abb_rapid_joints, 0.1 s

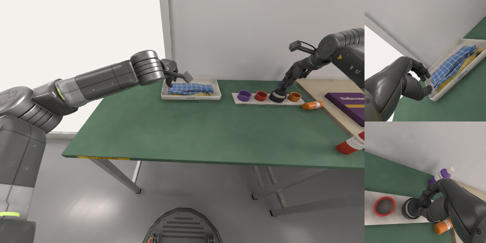R joints 106 48 -87 51 -106 66 -151, 689 -485 949, 1 4 -100, 91 -41 -1, 16, tips 15 30 124, 24 61 126, 6 63 125, -10 43 56, -22 41 51. L joints 99 31 -80 103 38 -73 61, 628 62 987, 41 0 -91, -89 22 -40, 17, tips 15 -31 124, 24 -63 125, 6 -63 125, -10 -40 66, -21 -39 59. Torso joints 192. Base. Camera 154 1 1272, 66 2 -75, 3 -100 -1
T_ROB_R: MoveAbsJ [106.3,48.2,-87.5,50.6,-106.5,66.1,-151.0], vmax, fine, tool0;
T_ROB_R: g_MoveTo 16.4;
T_ROB_R: Set_thumb [15.2,30.4,124.3];
T_ROB_R: Set_index [24.3,61.0,125.6];
T_ROB_R: Set_middle [6.3,62.8,124.8];
T_ROB_R: Set_ring [-10.2,43.0,55.9];
T_ROB_R: Set_little [-21.8,41.4,51.1];
T_ROB_L: MoveAbsJ [99.4,31.3,-79.8,102.8,38.1,-72.6,61.3], vmax, fine, tool0;
T_ROB_L: g_MoveTo 16.8;
T_ROB_L: Set_thumb [15.5,-31.2,123.9];
T_ROB_L: Set_index [23.9,-63.0,125.4];
T_ROB_L: Set_middle [6.2,-63.0,125.1];
T_ROB_L: Set_ring [-10.1,-40.4,66.3];
T_ROB_L: Set_little [-21.1,-38.7,59.2];
Set_torso [192.0];
Set_base [0.0,0.0,0.0];

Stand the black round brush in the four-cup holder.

T_ROB_R: MoveAbsJ [106.0,48.3,-87.5,50.8,-106.5,65.8,-150.8], vmax, fine, tool0;
T_ROB_R: g_MoveTo 1.3;
T_ROB_R: Set_thumb [18.1,52.0,116.8];
T_ROB_R: Set_index [21.7,48.9,121.6];
T_ROB_R: Set_middle [6.0,52.8,120.8];
T_ROB_R: Set_ring [-10.7,42.6,56.2];
T_ROB_R: Set_little [-21.4,41.4,51.1];
T_ROB_L: g_MoveTo 17.3;
T_ROB_L: Set_thumb [15.4,-30.7,124.3];
T_ROB_L: Set_index [23.7,-63.3,125.5];
T_ROB_L: Set_middle [6.1,-63.2,125.1];
T_ROB_L: Set_ring [-10.2,-40.5,66.4];
T_ROB_L: Set_little [-20.8,-38.6,59.2];
